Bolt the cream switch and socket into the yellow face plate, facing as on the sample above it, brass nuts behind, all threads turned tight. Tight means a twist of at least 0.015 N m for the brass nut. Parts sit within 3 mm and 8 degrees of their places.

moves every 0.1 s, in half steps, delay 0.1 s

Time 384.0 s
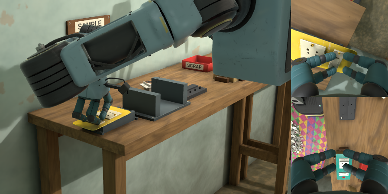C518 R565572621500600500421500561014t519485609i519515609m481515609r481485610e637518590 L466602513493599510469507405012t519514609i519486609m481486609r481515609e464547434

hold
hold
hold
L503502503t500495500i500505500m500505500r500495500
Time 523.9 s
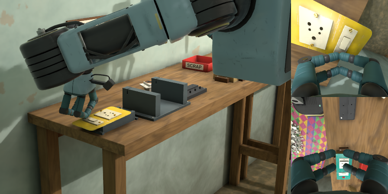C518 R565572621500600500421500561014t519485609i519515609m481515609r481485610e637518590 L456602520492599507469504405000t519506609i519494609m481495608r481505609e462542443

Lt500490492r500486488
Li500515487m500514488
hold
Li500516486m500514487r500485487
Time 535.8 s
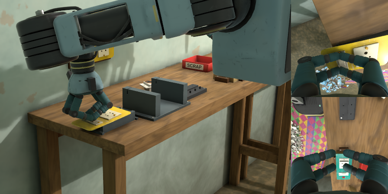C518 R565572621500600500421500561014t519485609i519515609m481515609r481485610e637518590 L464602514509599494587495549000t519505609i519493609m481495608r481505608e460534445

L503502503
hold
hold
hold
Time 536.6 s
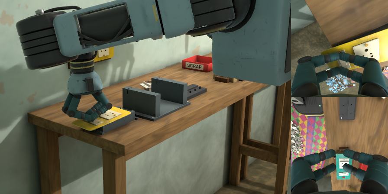C518 R565572621500600500421500561014t519485609i519515609m481515609r481485610e637518590 L464602514508599494589495546000t519505609i519493609m481494609r481505609e460534445

L505490502498472501500t500504500i500496500m500497500r500504500
L505490502498474501500t500508500i500493500m500492500r500508500
Lt500507500
Lt500505500
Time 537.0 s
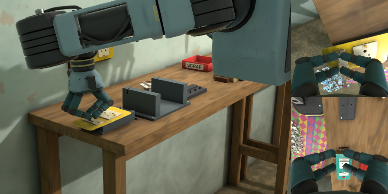C518 R565572621500600500421500561014t519485609i519515609m481515609r481485610e637518590 L464600514509599494582496556009t519513609i519487609m481488609r481512609e460534445

hold
hold
Lr500501500
L503502503500492500500
L505500507499454498500e497496479
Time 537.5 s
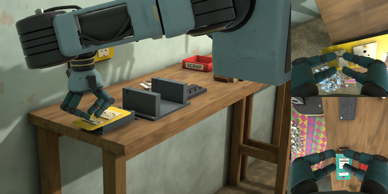C518 R565572621500600500421500561014t519485609i519515609m481515609r481485610e637518590 L464600515509599495580496559012t519514609i519486609m481486609r481514609e460534445

L510500513497410497500
L510500518494378496500
L510500522490362498500
L508500523488356497500
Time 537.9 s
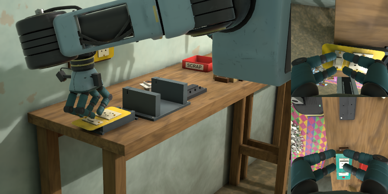C518 R565572621500600500421500561014t519485609i519515609m481515609r481485610e637518590 L465600517513599498528498596012t519514609i519486609m481486609r481514609e460535445

L504500524485354496500
L500502524484354494500
L497502523485354491500
L492500521490352491500
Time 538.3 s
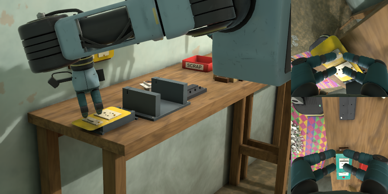C518 R565572621500600500421500561014t519485609i519515609m481515609r481485610e637518590 L465600521517599502450506586012t519514609i519486609m481486609r481514609e461537447

L488500518492352492500
L484502514496352495500
L481502511497354499500e498500455
L478502505497354503500
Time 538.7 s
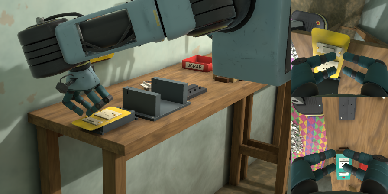C518 R565572621500600500421500561014t519485609i519515609m481515609r481485610e637518590 L462600523512598512403509522012t519514609i519486609m481486609r481514609e461538444

L481502502496354506500
L481502495494352507500
L483502492492352508500
L484502489493352503500
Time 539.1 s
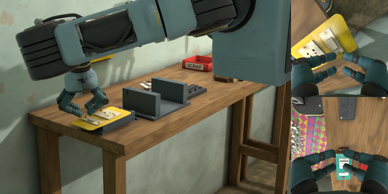C518 R565572621500600500421500561014t519485609i519515609m481515609r481485610e637518590 L458600523499599514412506452012t519514609i519486609m481486609r481514609e461538442

L487502486494358501500
L491506489497386499500
L496512491497420499500
L498512496499456498500
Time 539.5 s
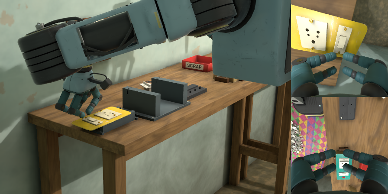C518 R565572621500600500421500561014t519485609i519515609m481515609r481485610e637518590 L456601521492599508461504408012t519514609i519486609m481486609r481514609e461540443

hold
L502504499500492500500
hold
hold
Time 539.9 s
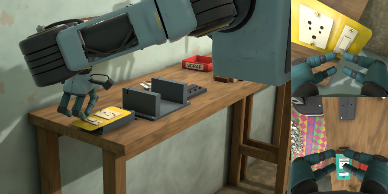C518 R565572621500600500421500561014t519485609i519515609m481515609r481485610e637518590 L456602520492599507470504405011t519514609i519486609m481486609r481514609e462541443

hold
hold
Lt500495500i500505500m500505500r500495500
L504502500
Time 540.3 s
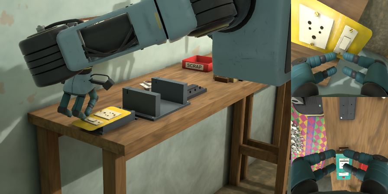C518 R565572621500600500421500561014t519485609i519515609m481515609r481485610e637518590 L456602520492599507470504405010t519513609i519487609m481487609r481514609e462541443

hold
Lt500495500i500505500m500505500r500495500
Lt500495500i500505500m500505500r500495500
Lr500495500
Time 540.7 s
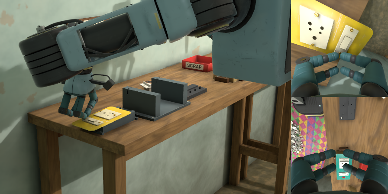C518 R565572621500600500421500561014t519485609i519515609m481515609r481485610e637518590 L456602520492599507470504405000t519506609i519493609m481493609r481507609e462541443

Lt500498499i500503498m500503498r500497498
Lt500494495i500510492m500509492r500490492
Lt500489491i500516486m500516486r500484486
Lt500489490i500517485m500517485r500484485
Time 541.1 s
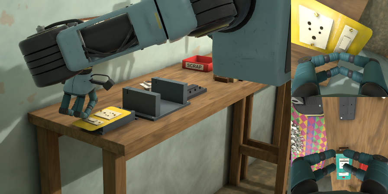C518 R565572621500600500421500561014t519485609i519515609m481515609r481485610e637518590 L456602520492599507470504405000t519506609i519494609m481495608r481505608e462541443

Lm500516486
Li500517484
hold
hold
hold
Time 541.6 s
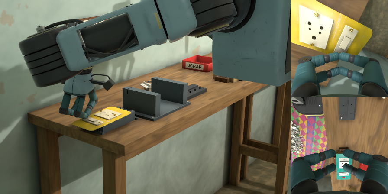C518 R565572621500600500421500561014t519485609i519515609m481515609r481485610e637518590 L456602520492599507470504405000t519506609i519494609m481495607r481505608e462541443

hold
hold
L503502503
L506502504
L507502506
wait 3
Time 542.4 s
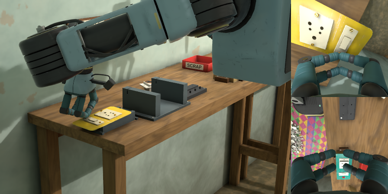C518 R565572621500600500421500561014t519485609i519515609m481515609r481485610e637518590 L456602520492599507470504405000t519506608i519494609m481495607r481505608e462541444

L509502511501548502500e495488478
L514502518503598503500
L518502521505634502500
L524502520507650501500
